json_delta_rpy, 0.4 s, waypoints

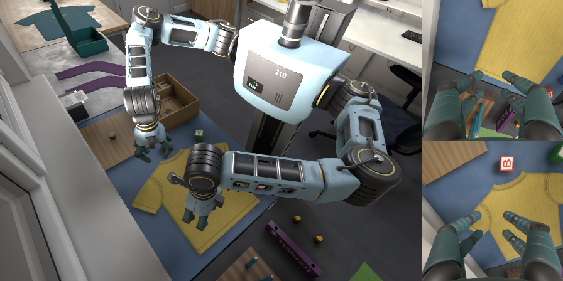R 502 -129 143, 0 0 -100, -87 50 0, 35, tips 19 -26 131, 19 25 131, -19 25 131, -19 -25 131. L 534 114 154, 0 0 -100, -95 -30 0, 30, tips 19 23 131, 19 -23 131, -19 -23 131, -19 24 131. Base. Camera 690 259 716, -48 -41 -78, -69 73 4

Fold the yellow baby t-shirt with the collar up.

{"right": {"position": {"x": 70.5, "y": 38.6, "z": -72.9}, "rotation": {"roll": 0.1, "pitch": -0.2, "yaw": 23.3}, "thumb": {"thumb_x": 0.0, "thumb_y": 0.1, "thumb_z": 0.0}, "index": {"index_x": 0.0, "index_y": 0.4, "index_z": -0.1}, "middle": {"middle_x": 0.0, "middle_y": 0.4, "middle_z": -0.1}, "ring": {"ring_x": 0.0, "ring_y": -0.4, "ring_z": -0.1}}, "left": {"position": {"x": 21.6, "y": 22.2, "z": -82.2}, "rotation": {"roll": -0.1, "pitch": -0.1, "yaw": -24.1}, "thumb": {"thumb_x": 0.0, "thumb_y": 0.1, "thumb_z": 0.0}, "index": {"index_x": 0.0, "index_y": 0.1, "index_z": 0.1}, "middle": {"middle_x": 0.0, "middle_y": 0.1, "middle_z": 0.1}, "ring": {"ring_x": 0.0, "ring_y": -0.8, "ring_z": -0.4}}}
